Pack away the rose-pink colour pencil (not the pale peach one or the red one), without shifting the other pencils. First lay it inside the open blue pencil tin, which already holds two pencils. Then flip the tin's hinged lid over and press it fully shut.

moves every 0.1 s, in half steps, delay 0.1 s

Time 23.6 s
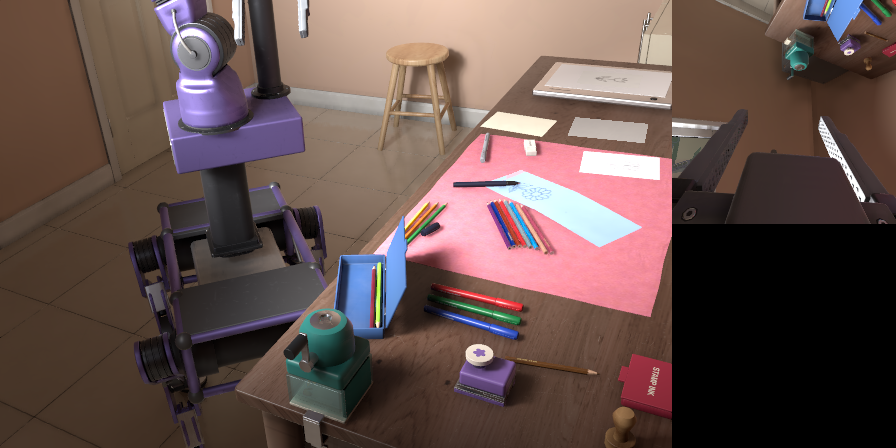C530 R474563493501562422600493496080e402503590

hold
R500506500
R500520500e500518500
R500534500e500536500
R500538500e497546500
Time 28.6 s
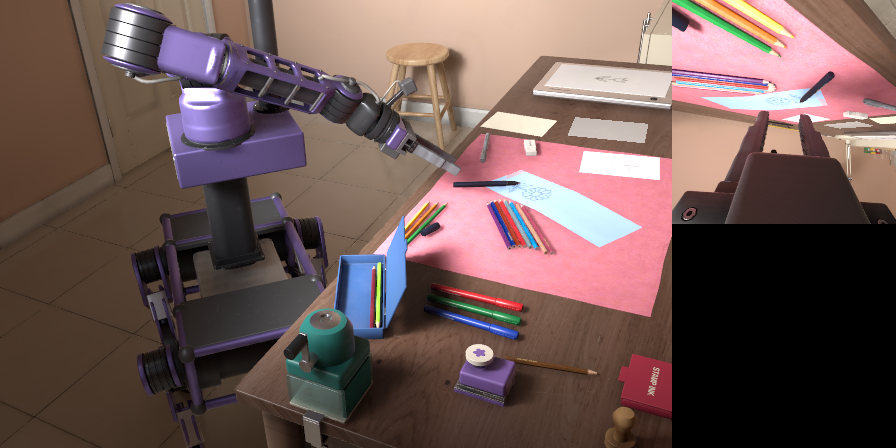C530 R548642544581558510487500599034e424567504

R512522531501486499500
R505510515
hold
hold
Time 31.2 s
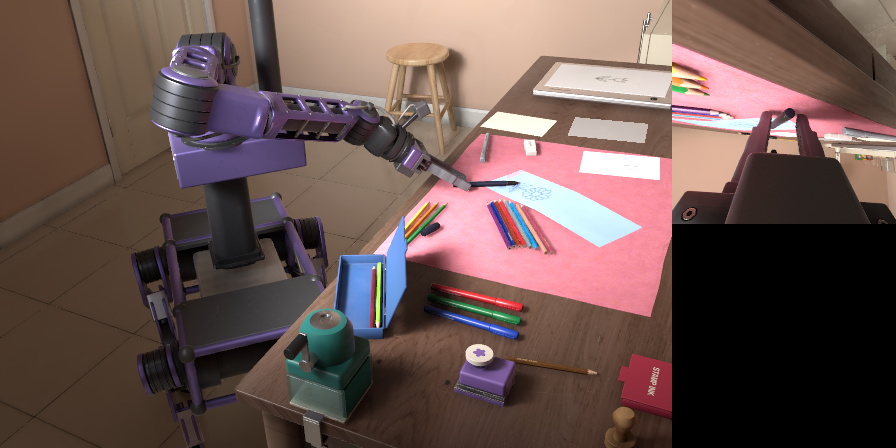C530 R554656554581559508490500599024e437587500

hold
hold
hold
R500498500
R500490500
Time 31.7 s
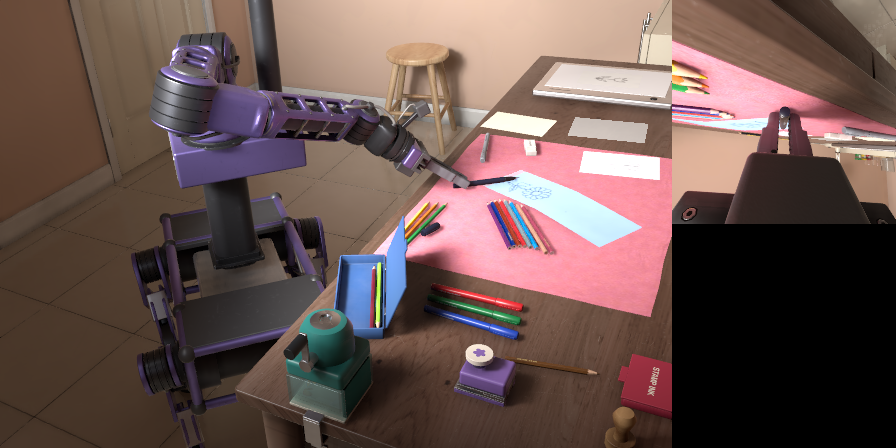C530 R554656554581559508490500599010e437586500

R500480500
R500464500
R500452500e495452509
R500456500e495458509
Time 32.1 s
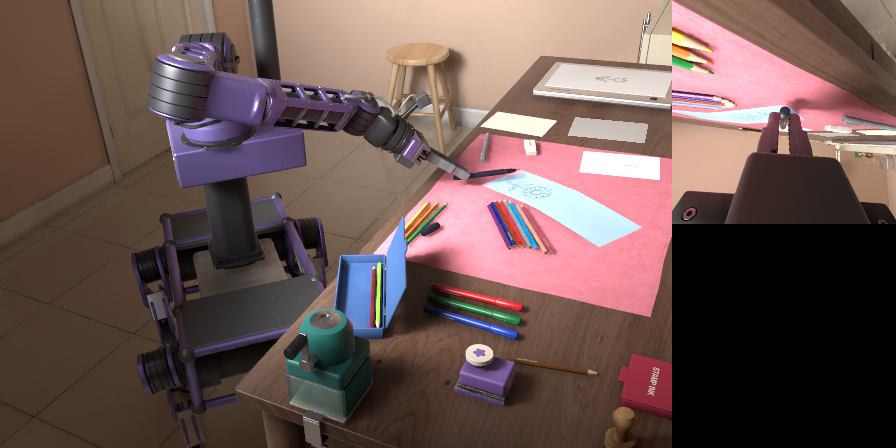C530 R554650554581559508490500599010e436582501

R500470500e496470507
R500486500e499488504
Re499496501
hold
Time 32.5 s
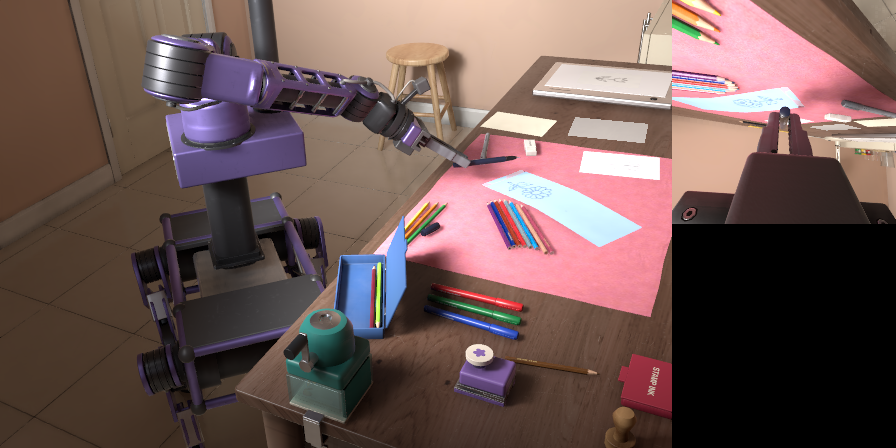C530 R554645555581559508490500599010e435575502

hold
R503494494503502500500
R507488487507506501500
R512478479513510501500
R518470470518514501500
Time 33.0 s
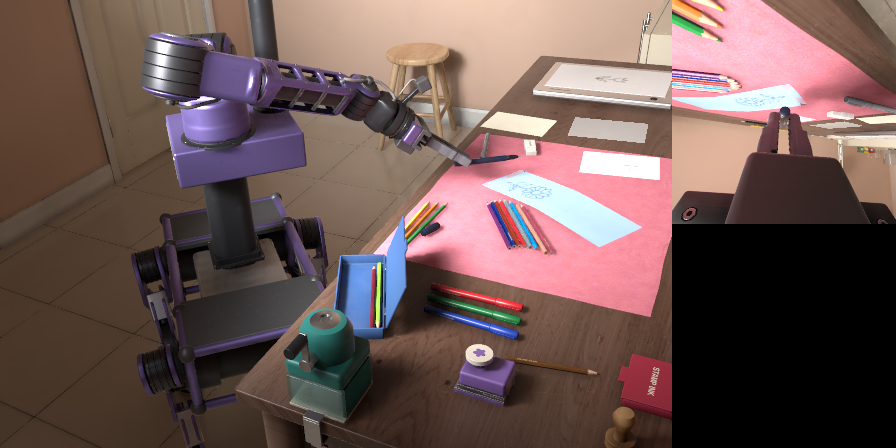C530 R555643553580559508493496600010e435573503

R522462460523516502500
R525456457526518502500
R525454454527520501500
R526454453527520501500
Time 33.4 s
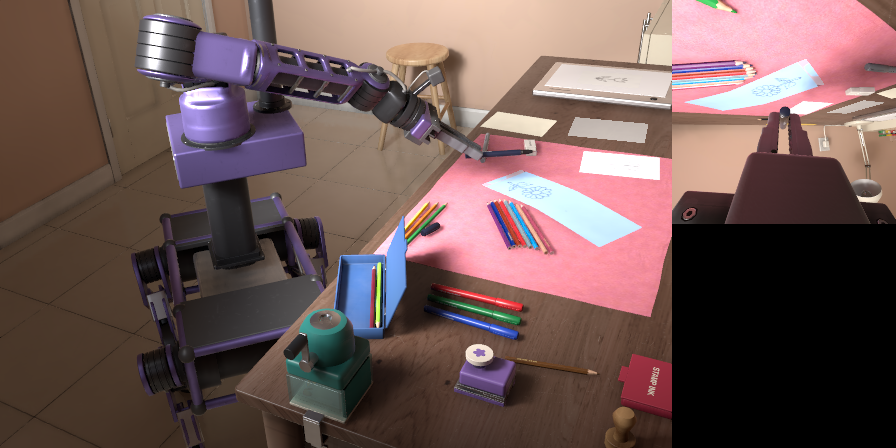C530 R559636546580559508503482598010e434567505

R525456454524520501500e500460517
R523458458523518502500e505460518
R518466467518514501500e506466517
R514476477517514500500e505476513
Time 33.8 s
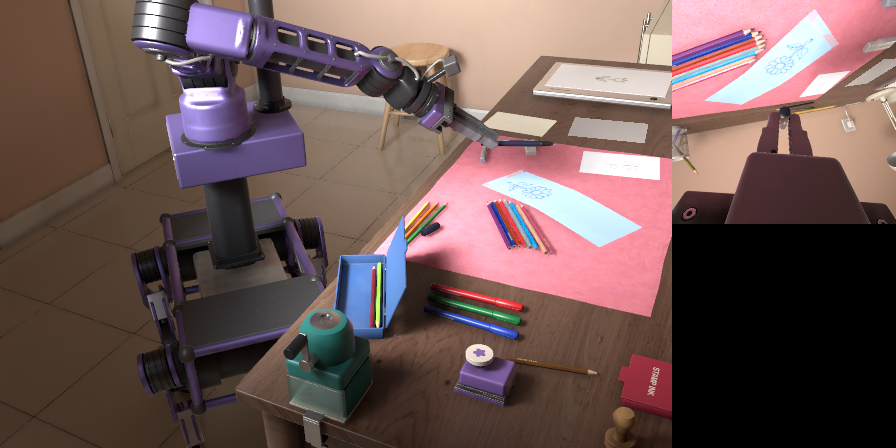C530 R565626536581558508518464591010e434558508

R507488487531522502500e497506497
R503496494550534503500e490536482
R501500499567548506500
R500502500579558507500
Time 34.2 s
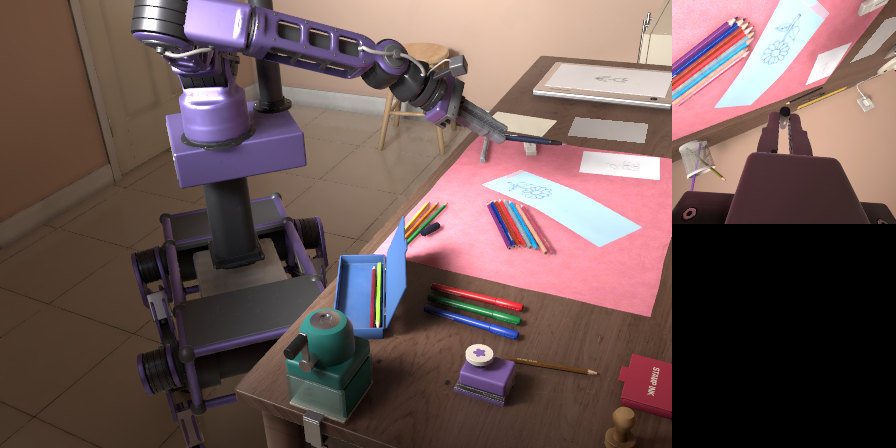C530 R567623533581558508533444576010e433558508

R500500500586562508500e493542482
R500500500588562507500e497512494
R500500500588562507500e499504499
R500502500589564508500e501498501
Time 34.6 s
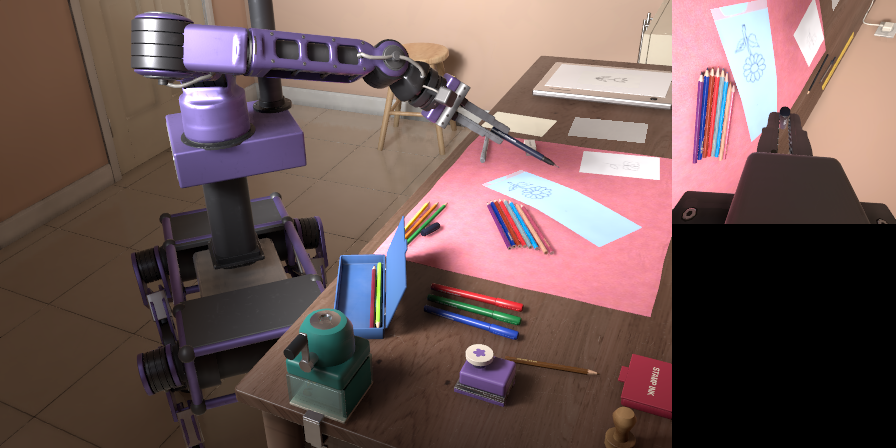C530 R567623533581558508557419510010e432567504

R500500500589564508500e501496501
R500500503589562508500e499494501
R500500500579556507500e501498501
R500500500569550506500e500500500
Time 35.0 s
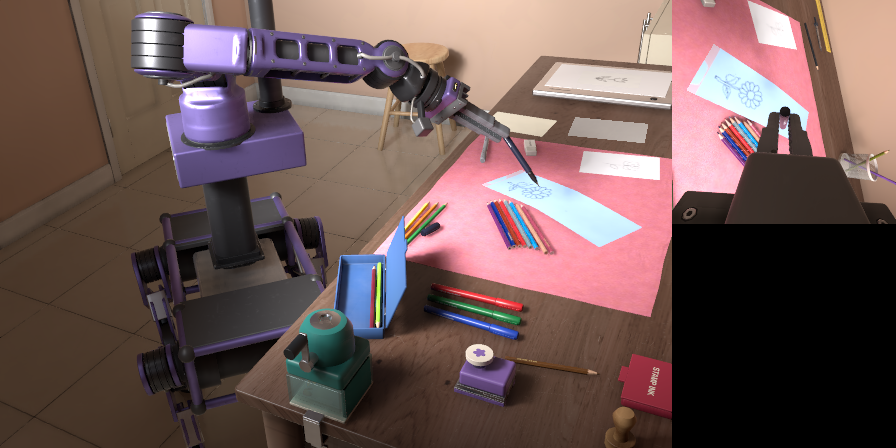C530 R567623533581558508548442435010e432566504

R501504501554538505500
R502508504540528505500e501510496
R502510504533522504500e507500501
R502510504528520502500e506502500
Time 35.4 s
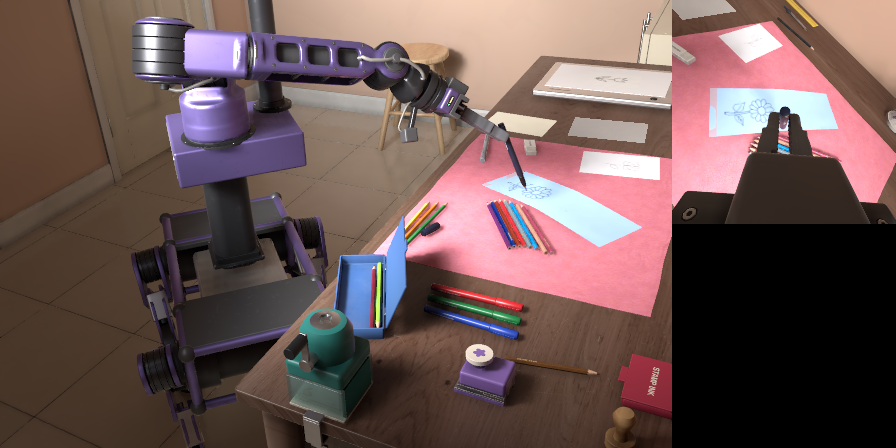C530 R567624533581558508525478406010e432568504

R503508503524518501500e506502500
R502506504521514501500e506494503
R500504503513510501500
R500504500507506501500
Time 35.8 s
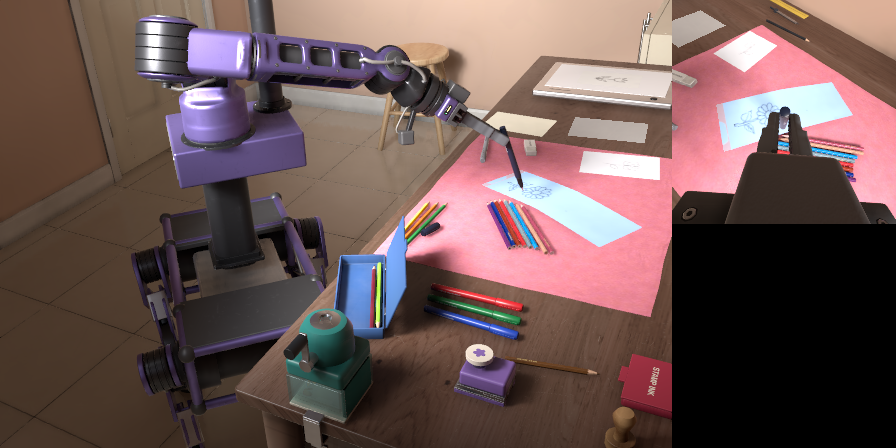C530 R567626534581558508513496401010e433568504

R500502500504504501500
hold
hold
R500510500
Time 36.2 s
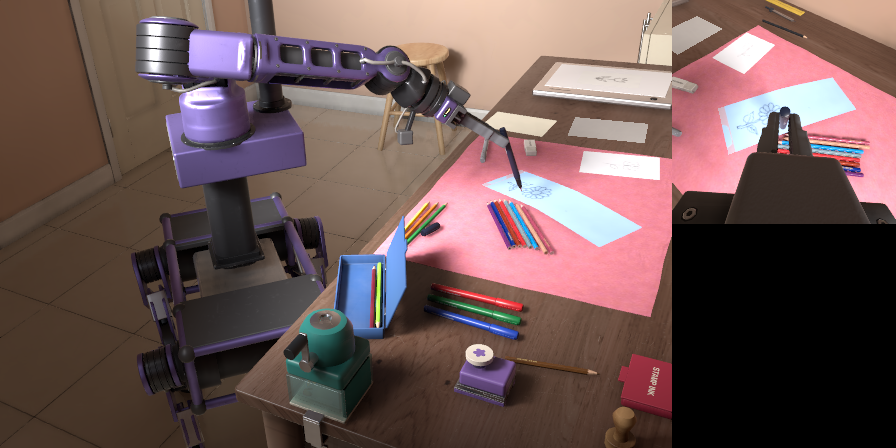C530 R567626534581558507509500400010e433568504

R499520499
R497526497e498512496
R496524499e501504499
R499516501e501502499
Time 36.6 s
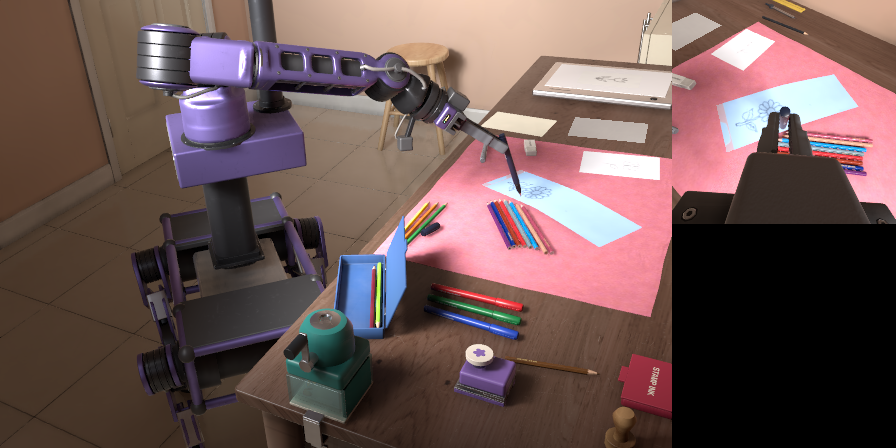C530 R567630534581558508509500400010e434571503

R500506500
hold
hold
R500500497
